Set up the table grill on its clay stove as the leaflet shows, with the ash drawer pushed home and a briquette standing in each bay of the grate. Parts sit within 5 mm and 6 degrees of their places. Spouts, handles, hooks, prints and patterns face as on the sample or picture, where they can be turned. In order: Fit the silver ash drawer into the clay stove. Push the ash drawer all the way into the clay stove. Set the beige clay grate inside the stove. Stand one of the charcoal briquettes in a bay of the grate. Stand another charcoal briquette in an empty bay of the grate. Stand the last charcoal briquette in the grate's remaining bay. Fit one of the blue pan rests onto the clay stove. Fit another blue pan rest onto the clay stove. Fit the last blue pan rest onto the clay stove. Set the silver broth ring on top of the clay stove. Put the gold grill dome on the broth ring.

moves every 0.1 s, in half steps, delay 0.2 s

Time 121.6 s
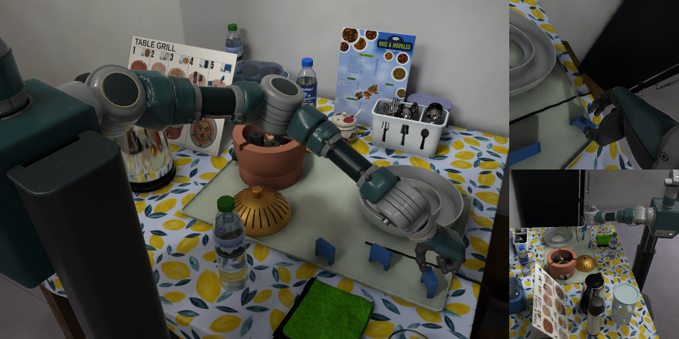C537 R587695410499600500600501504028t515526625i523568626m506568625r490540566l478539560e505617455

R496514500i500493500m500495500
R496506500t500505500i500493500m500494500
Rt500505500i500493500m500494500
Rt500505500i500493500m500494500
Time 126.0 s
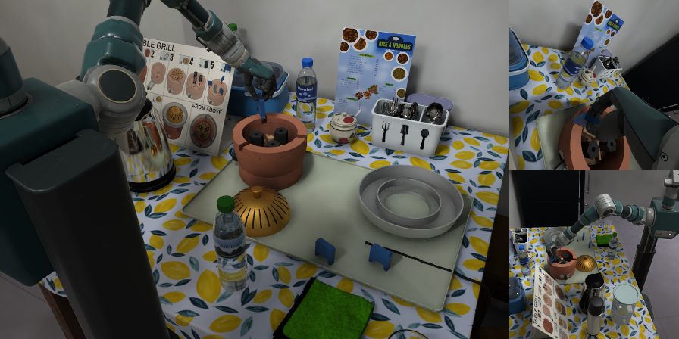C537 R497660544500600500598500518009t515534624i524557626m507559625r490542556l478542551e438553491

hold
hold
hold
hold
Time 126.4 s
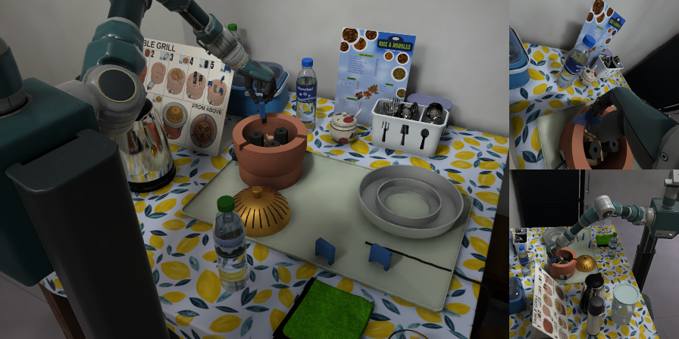C537 R497662544500600500598500518009t515534624i524557626m507559625r490542556l478542551e438554491

Rt504518493r500501500
hold
hold
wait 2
R503498494
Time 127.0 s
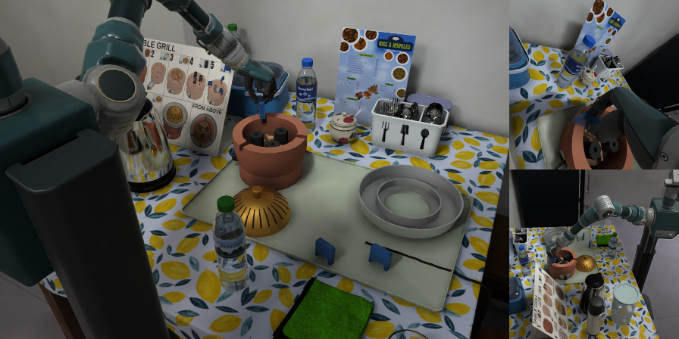C537 R497662544500600500598500518009t516534624i524558626m507558625r490543556l478542551e438554491

hold
hold
R500496496
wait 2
R502500498
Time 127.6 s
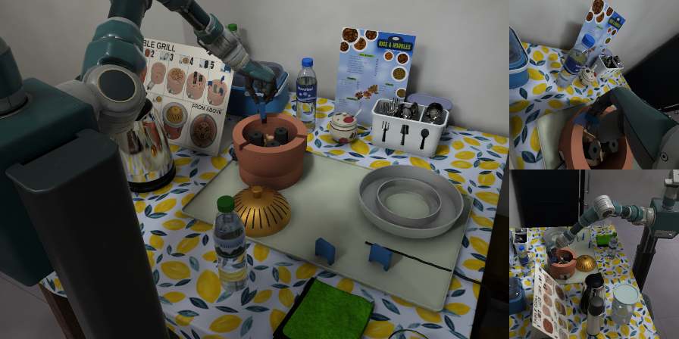C537 R498662544500600500598500518009t516534624i524558626m507558625r490543556l478542551e438554491

R504502498500502498500
R506508501500504496500
R506512501500504496500
R504516498
R502516498502502498500e515520507
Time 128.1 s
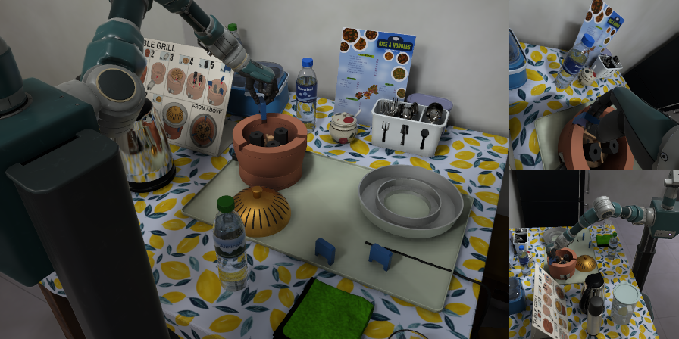C537 R499663545501600500599499516009t516534624i524558626m507558625r490543556l478542551e437556492

R500518496
R500520496
R500518496e519520508
R500518498t502515495i498491497m499493497
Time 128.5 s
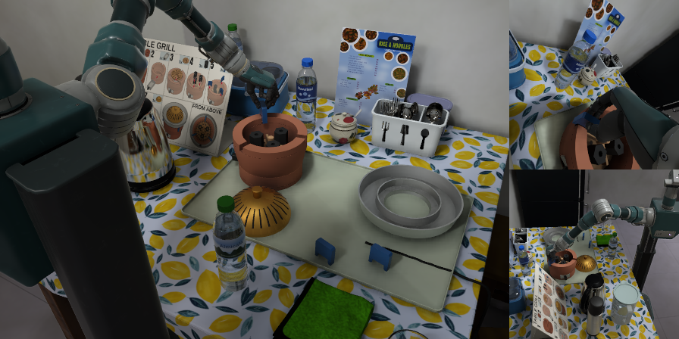C537 R499667545503600501599497515009t516534624i524558626m507558625r490543556l478542551e438559493

R500514496t501506499i499496499m500497499
R500508496t500499500i500501500m500501500e518510502
R498502496t500499500i500501500
Rt500499500i500502500m500502500
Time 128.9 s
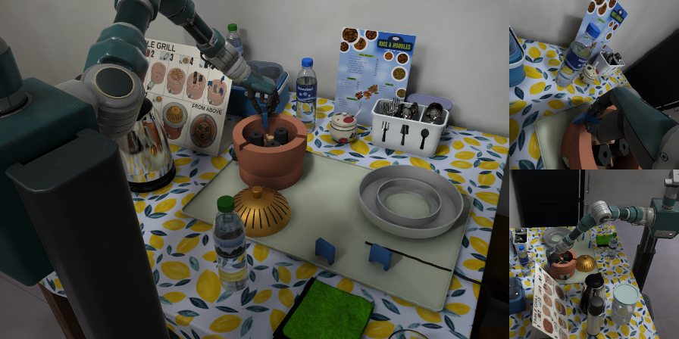C537 R499671545503600501599497515009t516534624i524558626m506559625r490543556l478542551e440562495

R500500496t500498500i500502500m500502500
Rt500496500i500505500m500505500
Rt500495500i500506500m500505500r500500503l500499501
Rt500497500i500505499r500498506l501498505
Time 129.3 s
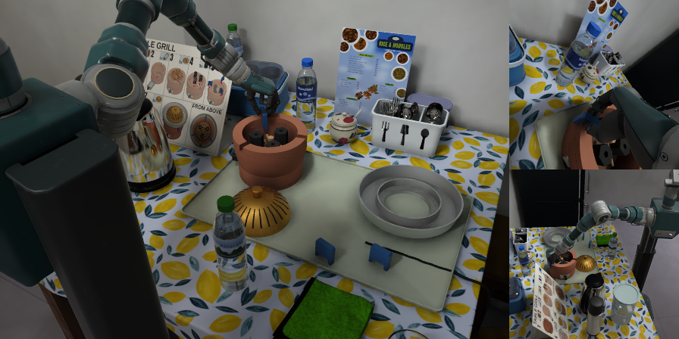C537 R499672545503600501599497515014t515531624i524560626m507561625r490543556l478542551e441562494

Rr500499504l500498504
R500494496r500498506l501498504
R500490496l501498503
R501480494500502500500r500498504l501499503e527486493
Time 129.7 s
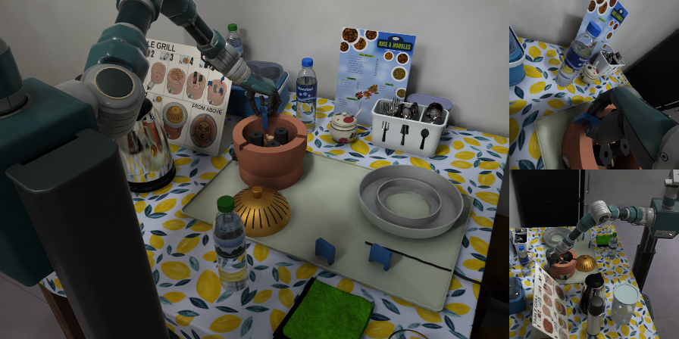C537 R499672545503600501599497515023t515528624i524566625m507566625r490542561l478540555e441562494

R503472490500504500500t500498500i500501500m500502500r500500502e527478489
R512466475500516500500i500502500e519478490
R520464458500528500500l500501501e515478489
R532470435500542502500e521480488
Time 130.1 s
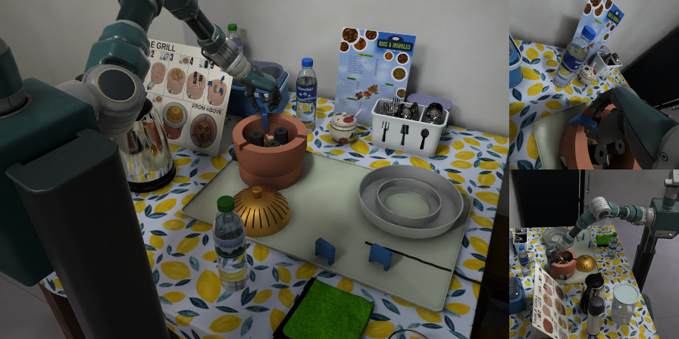C537 R500668544503600501599497512025t515527624i524567625m507567625r490540565l479538558e443558493

R546480414500554502500l500501501
R556494401500562502500
R558504395500562502500
R561510391500562500500
